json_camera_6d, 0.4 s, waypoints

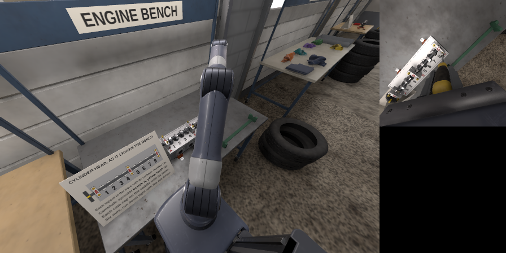R 159 -225 773, 8 69 72, 98 -19 7, 29. Base. Head -40 48. Camera 778, 0 -67 -74
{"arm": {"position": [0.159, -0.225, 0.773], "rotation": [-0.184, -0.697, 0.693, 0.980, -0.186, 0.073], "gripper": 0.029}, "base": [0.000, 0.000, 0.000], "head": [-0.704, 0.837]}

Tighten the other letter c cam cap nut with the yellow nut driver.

{"arm": {"position": [0.153, -0.229, 0.773], "rotation": [-0.887, -0.296, 0.355, 0.450, -0.727, 0.519], "gripper": 0.000}, "base": [0.000, 0.000, 0.000], "head": [-0.701, 0.837]}
